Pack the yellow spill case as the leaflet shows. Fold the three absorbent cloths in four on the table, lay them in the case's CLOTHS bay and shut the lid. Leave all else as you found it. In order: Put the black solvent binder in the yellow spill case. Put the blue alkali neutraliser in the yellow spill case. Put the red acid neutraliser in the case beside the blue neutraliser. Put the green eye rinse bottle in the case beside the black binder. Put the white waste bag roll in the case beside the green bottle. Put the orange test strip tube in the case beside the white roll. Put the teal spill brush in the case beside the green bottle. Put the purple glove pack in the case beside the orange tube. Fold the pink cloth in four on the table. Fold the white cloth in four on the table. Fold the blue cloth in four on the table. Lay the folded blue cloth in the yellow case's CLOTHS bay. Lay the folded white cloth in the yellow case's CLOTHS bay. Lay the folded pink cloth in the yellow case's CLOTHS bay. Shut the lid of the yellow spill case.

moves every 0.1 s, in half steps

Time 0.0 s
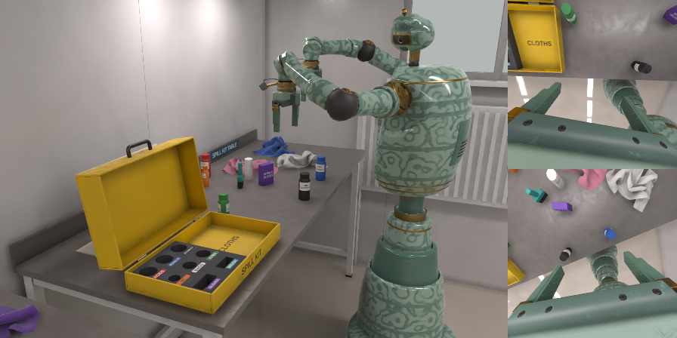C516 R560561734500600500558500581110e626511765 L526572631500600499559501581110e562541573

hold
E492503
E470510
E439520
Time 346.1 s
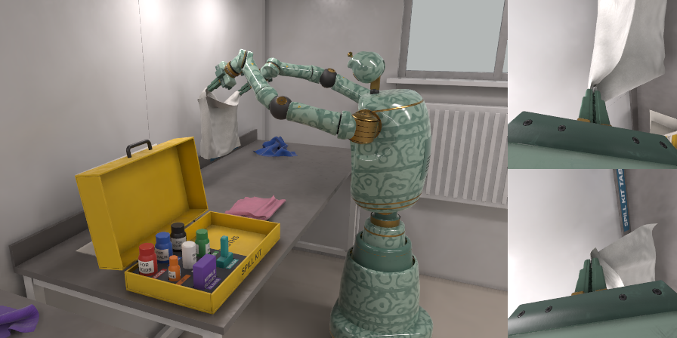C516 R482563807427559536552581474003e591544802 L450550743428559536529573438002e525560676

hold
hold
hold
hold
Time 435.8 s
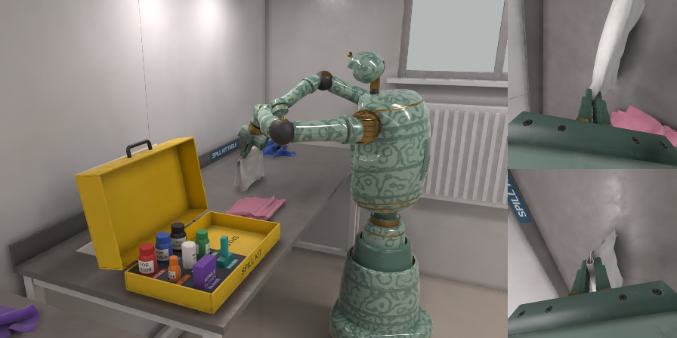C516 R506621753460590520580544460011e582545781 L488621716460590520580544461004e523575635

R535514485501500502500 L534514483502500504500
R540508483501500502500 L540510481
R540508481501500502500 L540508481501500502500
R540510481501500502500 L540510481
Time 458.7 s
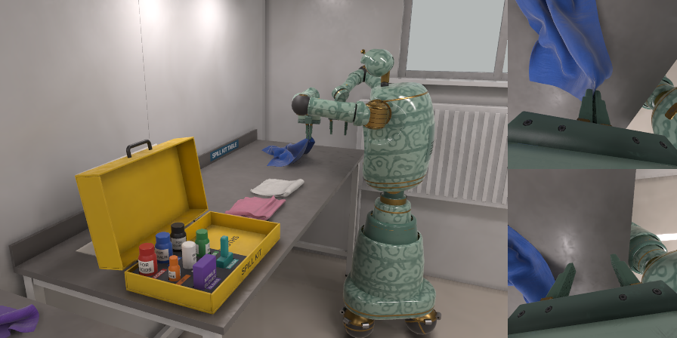C516 R616626844500600499596500472065e660548896 L572622808500600505596501473003e552567736

L514476442494512501500
L511478441493512499500
L511482441493512499500
L508488443496510500500
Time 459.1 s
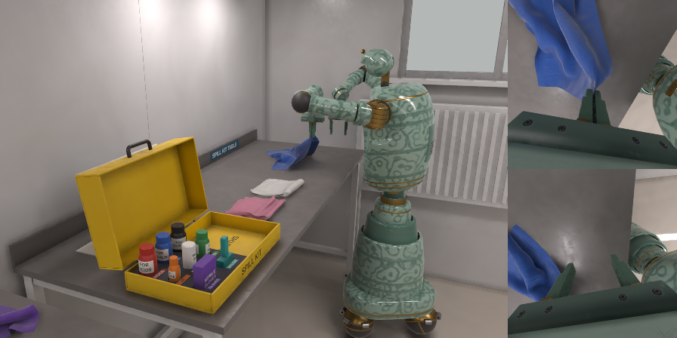C516 R616626844500600499596500472065e660548896 L574618795500600502594501465003e551562727

L505492442496510500500
L502496441497510499500
L501502439498510501500
L499506438498508501500
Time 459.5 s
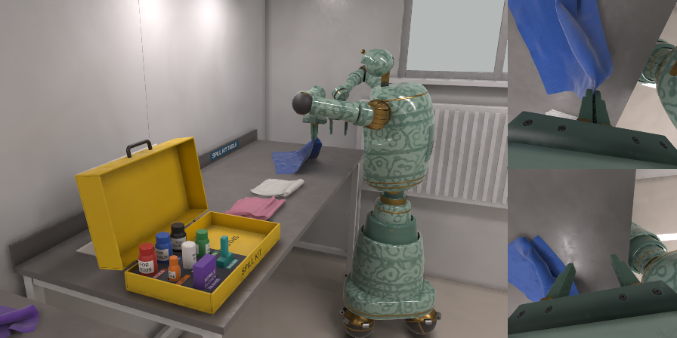C516 R616626844500600499596500472065e660548896 L574618782499600501591501459003e550562715

L497506439499508498500
L497506439499508498500
L497508439498508501500
L497508439498508501500
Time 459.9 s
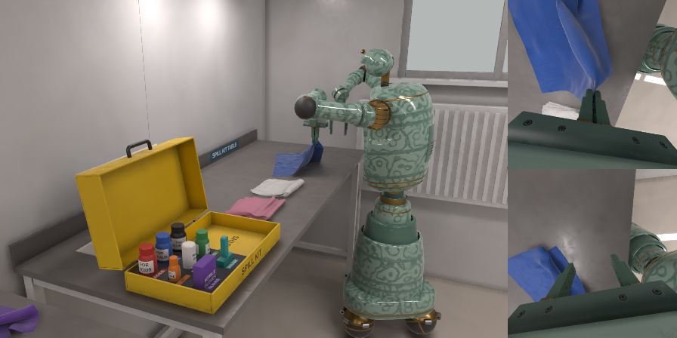C516 R616626844500600499596500472065e660548896 L573620769500600500588501453003e552564702

L498508441500508500500
L499506447500508500500
L498504454498506501500
L499502467497504499500
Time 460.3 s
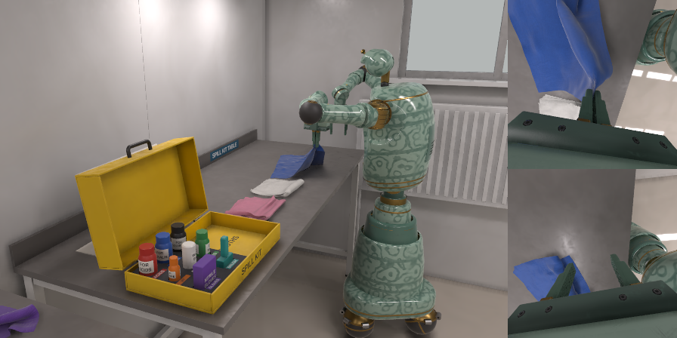C516 R616625844500600499596500472065e660548896 L573621758500600500586501449003e555567689

L500502478499504498500
L498502487500502500500
L500500496
hold
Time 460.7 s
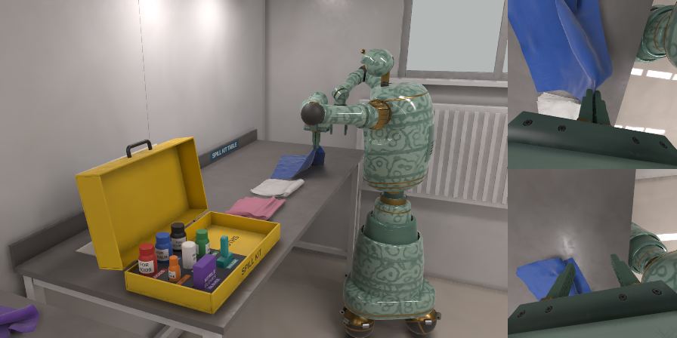C516 R616625844500600500596500472065e660547896 L573622756500600500586500448003e557568685

hold
hold
hold
R496502497500506500500 L500500500
R492506497500514500500 L500502500
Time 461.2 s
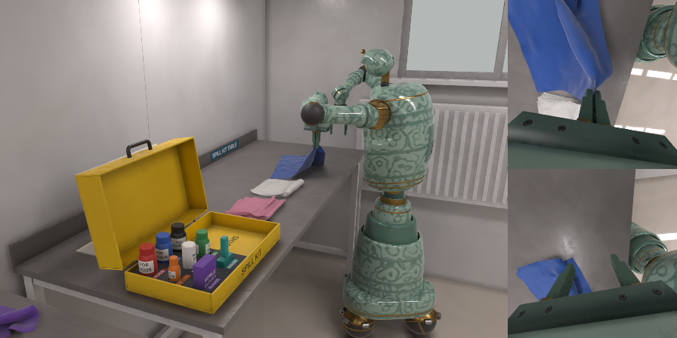C516 R615626844500600500595500470065e660548896 L573622756500600500586500448003e556568685

R488508495501520502500 L500506500
R485510492501524502500 L502508499
R482512491500528500500 L502508499
R482512491500530500500 L500508500
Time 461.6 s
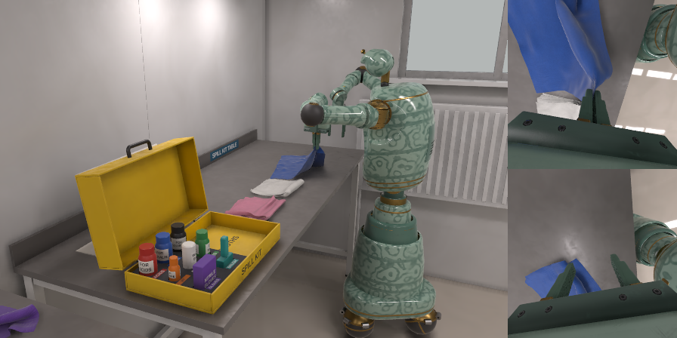C516 R612628842500600500589500454065e655549895 L573623756500600500586500448003e556569686

R482512491500530500500 L500508500
R482512491500530500500 L500508500
R481512489500530500500 L502508499
R481512489501528502500 L500508500500502500500
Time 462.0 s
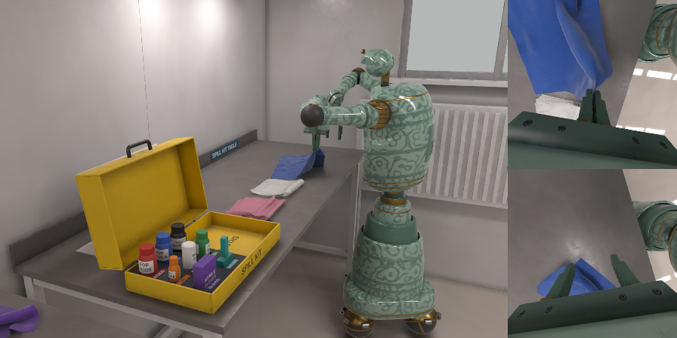C516 R608631840501600500576500435065e650551894 L573625756500600500586500448003e556570686

R480512492499530503500 L500508500
R482512491498530501500 L500506500
R482512491500530500500 L502506499
R481512489500530500500 L502508499
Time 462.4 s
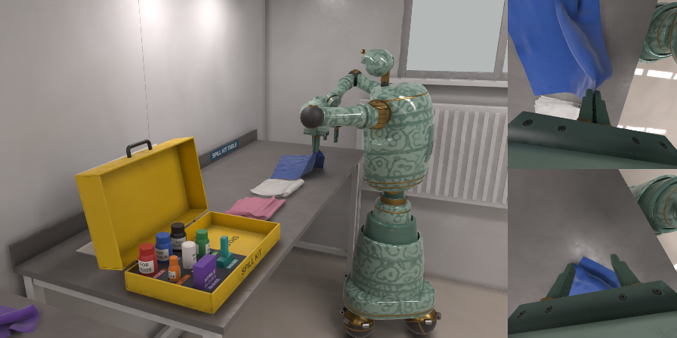C516 R604634838500600500559500419065e645553892 L573627757500600500585500448003e556571686

R481514489500530500500 L500508500
R481516489500528500500 L500508500
R483520488501530502500 L500508500
R482520486499530503500e476514487 L502508499
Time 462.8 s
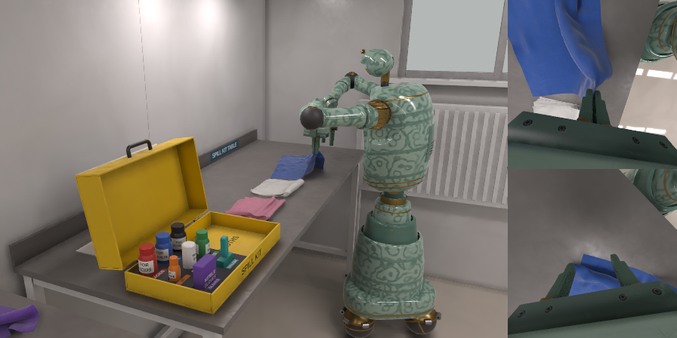C516 R600638836500600501539501408065e639557890 L572629757500600500585500448003e556572686

R482520486498530501500e480510490 L502508499
R484520486500530500500e477518489 L500508500
R485522487500530500500e476522487 L500508500
R483522488500530500500 L502508499
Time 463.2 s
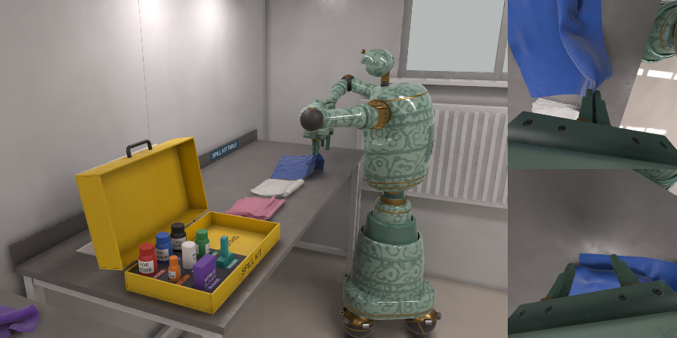C516 R596642833501600500517500402065e634560887 L572631757500600500585500448003e556574686

R483520488500528500500 L502508499
R484522486501528502500 L500508500
R484528490499524503500 L500508500
R485532492498518501500 L500510500
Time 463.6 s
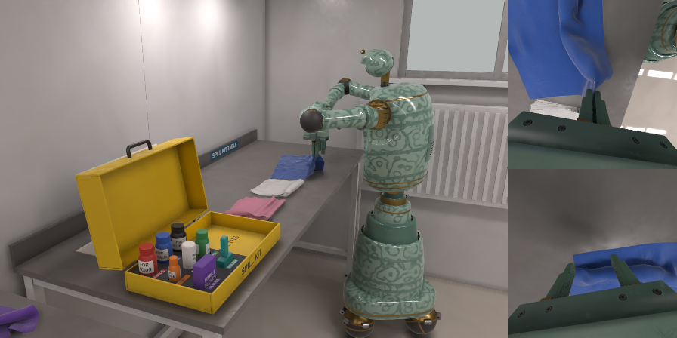C516 R592648831500600501497501400065e630565885 L572633756500600500585500448003e556575686

R487534495500512500500 L503512501
R490534498 L502510499
R494528501 L502506499
R496520502 L500506500
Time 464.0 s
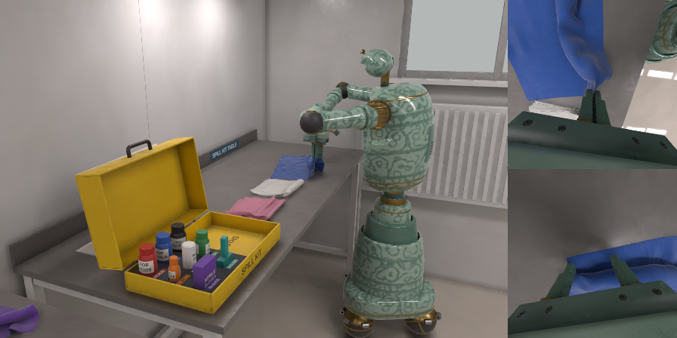C516 R590655830501600501492501400065e627570883 L572635757500600500585500448003e556576686

R498510501
hold
hold
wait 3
R500500500
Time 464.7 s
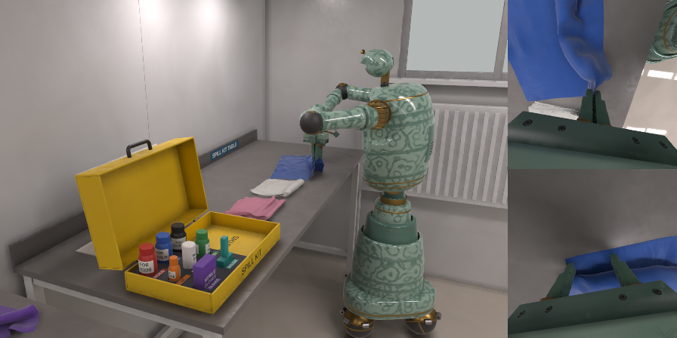C516 R589657830500600501492501400065e627571883 L572636757500600500585500448003e556577686

R500502500
R502504499
R502504499
R502504499
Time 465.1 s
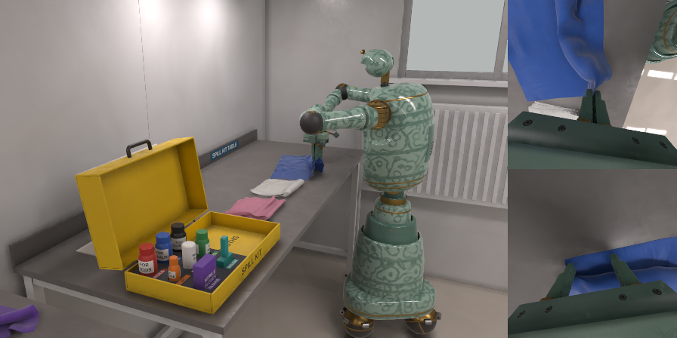C516 R589657830500600501492501400065e627572883 L572636757500600500585500448003e556577686

R500504500
R500504500
R500504500
R502504499
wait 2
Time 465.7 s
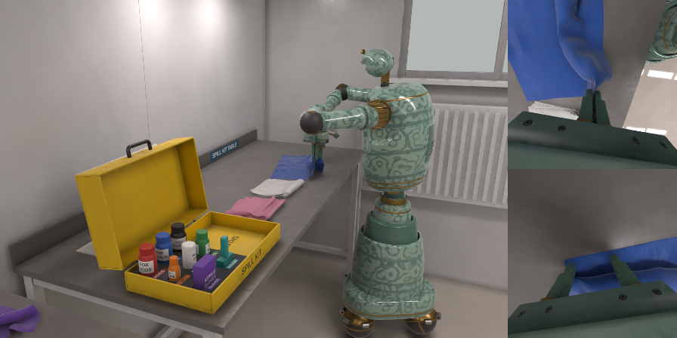C516 R589658830500600500492500400065e627572883 L572636757500600500585500448003e556577686

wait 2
R503504501500500500497
R503504501500500500492
R504504500
R504504500500500500496
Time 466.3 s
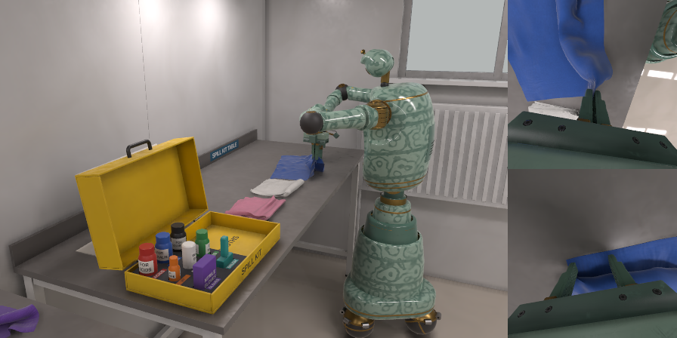C516 R589658830500600500492500400057e627572883 L572636757500600500585500448003e556577686

R506504499
R506504499500500500496
hold
R505504502501500497496
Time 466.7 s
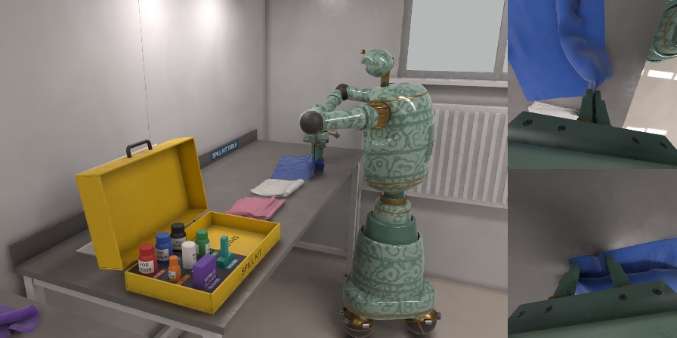C516 R590658830499600500492500400049e627572884 L572636757500600500585500448003e556577686

hold
R505504502500500500495
R507504501
R506504499500500500496
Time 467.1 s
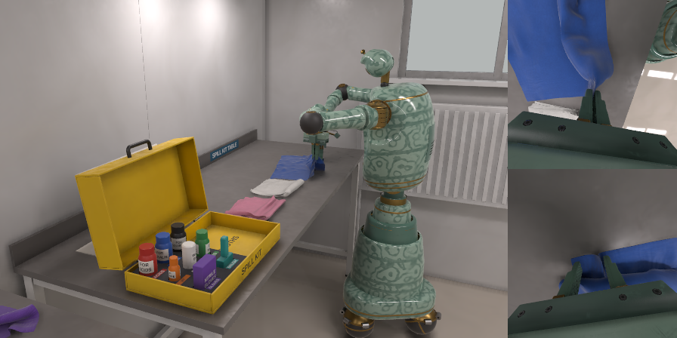C516 R591658830500600500492500400040e628572884 L572636757500600500585500448003e556577686

R504504500
R504504500500500500496
R505504502
R507504501502500499495
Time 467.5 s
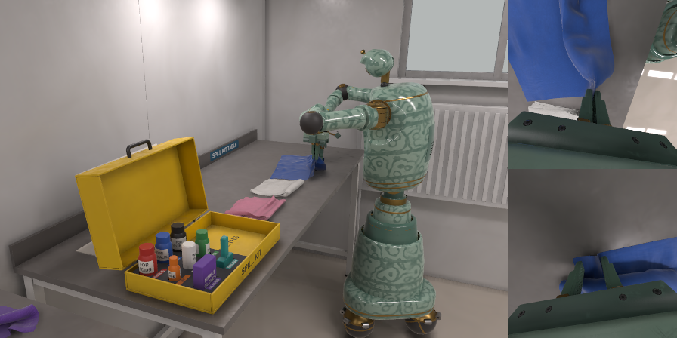C516 R591658830499600500492500400032e628572884 L572636757500600500585500448003e556577686

hold
R504504500499500498496
R504504500
R506504499500500500496
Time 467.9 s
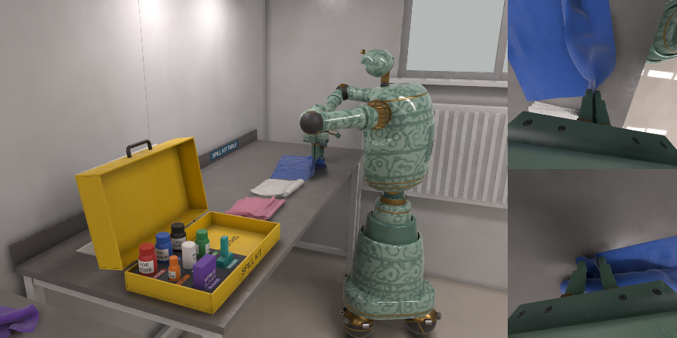C516 R592658830500600500492500400024e628572884 L572636757500600500585500448003e556577686

hold
R505504502500500500495
R505504502
R507504501502500499493
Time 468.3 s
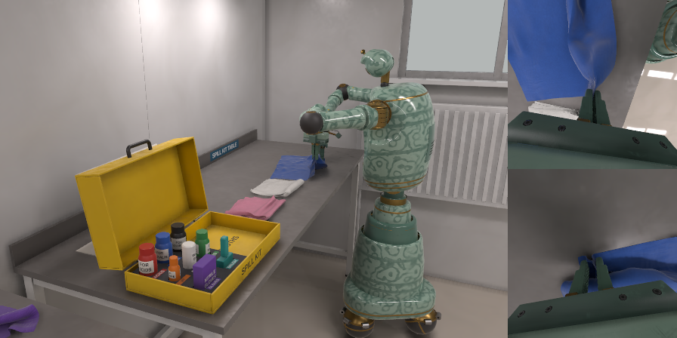C516 R592658830500600500492500400015e629572885 L572636757500600500585500448003e556577686

R506504499502500499493
R504504500500500500495
hold
hold
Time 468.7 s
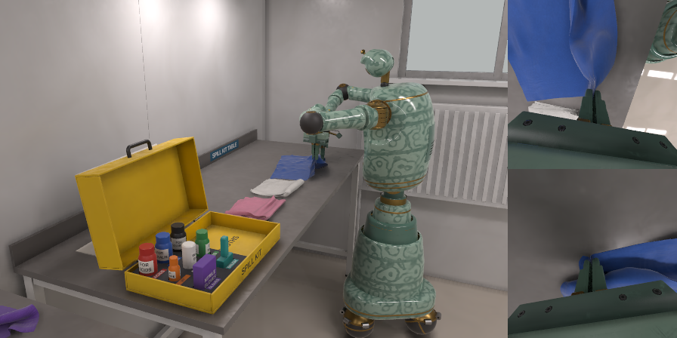C516 R593658830499600500492500400003e629572885 L572636757500600500585500448003e556577686

hold
hold
hold
R506490499 L500494500
R509472500499500498500 L498488501
